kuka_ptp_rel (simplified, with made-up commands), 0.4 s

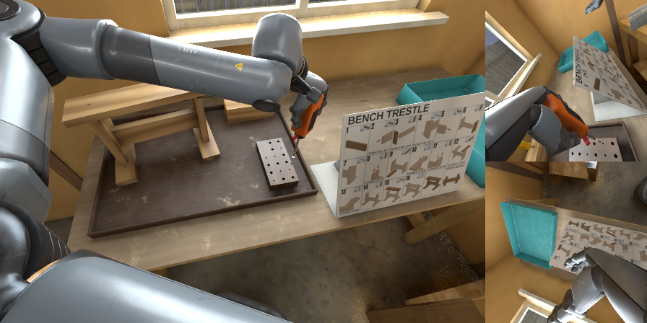R joints 89 115 -91 126 68 -35 -134, 616 -427 1239, 100 3 0, 0 0 -100, 90, tips 17 -7 124, 28 99 125, 6 100 124, -17 101 121. L joints 86 60 -81 122 63 -56 56, 547 -3 1097, 1 0 -100, -82 58 -1, 35, tips 22 -21 123, 26 -73 124, 6 -71 125, -14 -67 121. Torso joints 714. Base. Camera 121 21 1459, 57 17 -80, 29 -96 0

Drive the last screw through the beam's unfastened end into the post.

R: PTP_REL {A1 -0.19, A2 0.00, A3 -0.18, A4 0.09, A5 -0.50, A6 0.26, A7 0.36}
R: GRIP(90.4)
L: PTP_REL {A1 2.71, A2 9.05, A3 3.47, A4 1.34, A5 9.86, A6 -0.98, A7 -6.28}
L: GRIP(20.3)
SET_torso({t1 2.0})
